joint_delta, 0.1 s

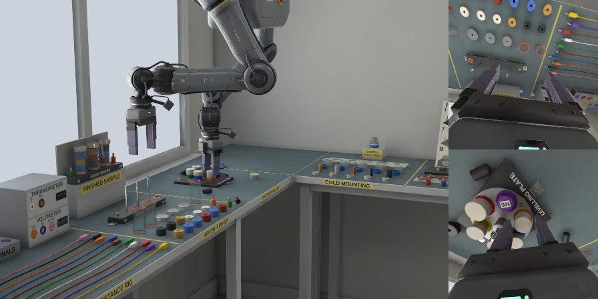R joints 18 42 -76 89 -40 -45 49, 244 -214 53, 0 0 -100, -86 51 0, 47. L joints -34 -8 16 130 29 -95 -46, 200 350 247, 0 0 -100, 0 100 0, 94. Torso joints 709. Base. Camera -930 2206 662, 41 -89 -19, -91 -42 -1

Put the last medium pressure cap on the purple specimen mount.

R498505504509495497508500 B500500500
